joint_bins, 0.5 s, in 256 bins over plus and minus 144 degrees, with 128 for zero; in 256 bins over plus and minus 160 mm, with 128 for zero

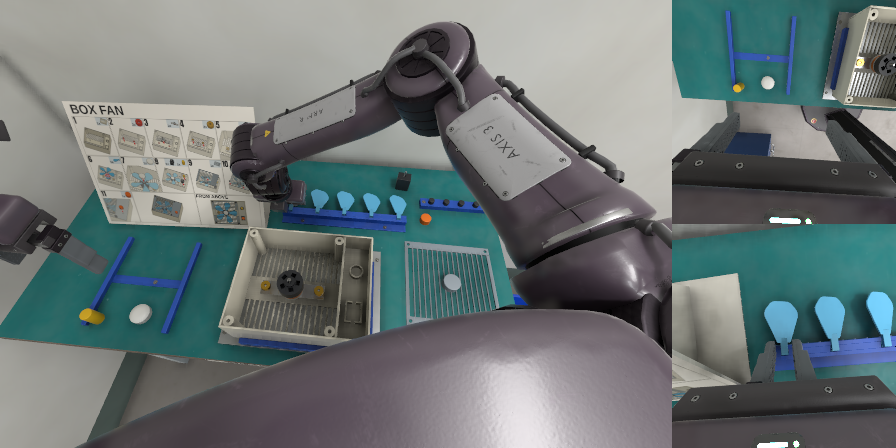R joints 94 3 -125 75 -61 -12 9, 583 -49 55, 38 -17 -91, -41 -91 0, 20. L joints 151 58 -136 122 -82 28 -61, 400 287 298, 0 -1 -100, -42 -91 0, 110. Torso joints 754. Base. Camera 121 -20 651, 50 -17 -85, -32 -95 0

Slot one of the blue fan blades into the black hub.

126 127 127 126 129 127 128 47 128 128 128 128 128 128 128 255 128 128 128 128
